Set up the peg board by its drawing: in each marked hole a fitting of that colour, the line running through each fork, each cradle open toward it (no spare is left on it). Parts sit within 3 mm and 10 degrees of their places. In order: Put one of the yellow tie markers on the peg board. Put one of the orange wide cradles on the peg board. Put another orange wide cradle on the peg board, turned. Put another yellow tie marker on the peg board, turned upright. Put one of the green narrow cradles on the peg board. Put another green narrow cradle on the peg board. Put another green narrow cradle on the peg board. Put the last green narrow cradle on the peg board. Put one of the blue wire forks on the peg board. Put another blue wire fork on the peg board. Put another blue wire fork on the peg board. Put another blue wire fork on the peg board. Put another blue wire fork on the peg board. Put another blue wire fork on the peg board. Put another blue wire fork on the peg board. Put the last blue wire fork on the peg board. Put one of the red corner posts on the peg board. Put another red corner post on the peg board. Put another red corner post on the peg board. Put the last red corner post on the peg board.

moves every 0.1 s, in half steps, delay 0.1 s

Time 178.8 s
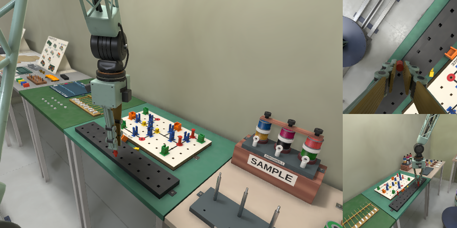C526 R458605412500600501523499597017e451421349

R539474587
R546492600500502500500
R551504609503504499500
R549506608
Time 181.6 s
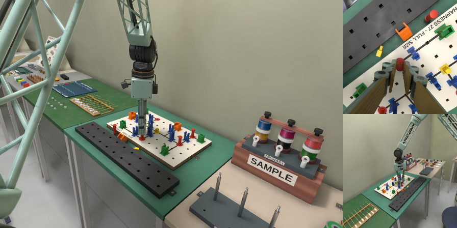C526 R477618454500600500496500600017e462442380

R500518500
R500514500
R500506500
R500502500
R500498500
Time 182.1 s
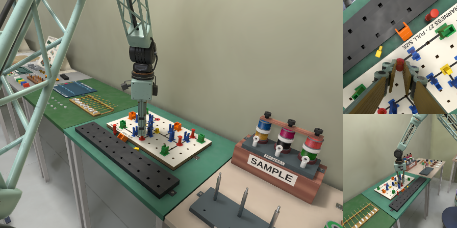C526 R477619454500600500496500600017e463443381

hold
hold
R500498500500502500514
hold
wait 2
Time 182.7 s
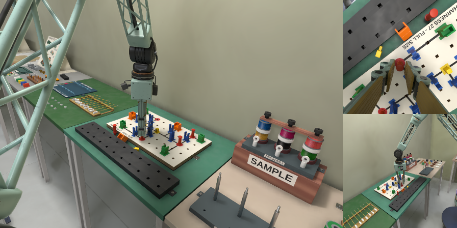C526 R477619454500600500497500600031e463443380

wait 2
R500486500
R497472501
R488460503500502500500
R473460512500506500500
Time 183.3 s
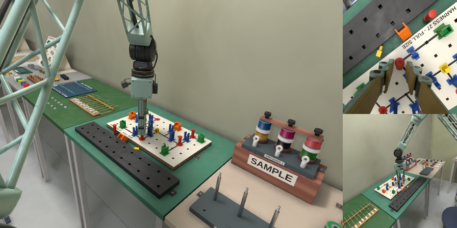C526 R477616454500600500497500600031e462441379

R447472521498512499500
R425490528498516499500
R413504534500518500500
R409502535500518500500
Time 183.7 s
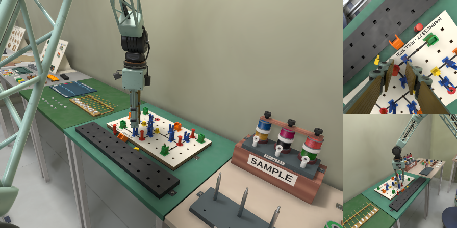C526 R467610458500600500505500600031e456440378

R411502535499518502500
R415506535501516503500
R438508523501512503500
R461508516501510503500
